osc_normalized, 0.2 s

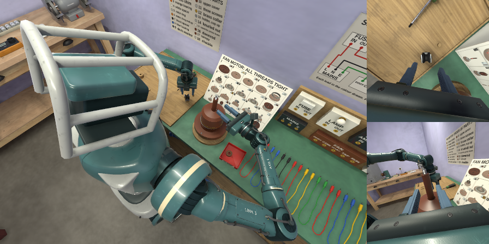R 445 -94 262, 14 99 0, 99 -14 0, 41. L 511 186 113, 8 5 -100, 58 -82 0, 53. Base. Camera -10 -288 928, 36 37 -85, 67 -74 -3

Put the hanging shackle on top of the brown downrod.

[0.000, 0.000, 0.000, 0.000, 0.000, 0.000, 0.26, 0.026, 0.067, -0.055, -0.056, 0.088, 0.310, 0.04, 0.000, 0.000, 0.000]
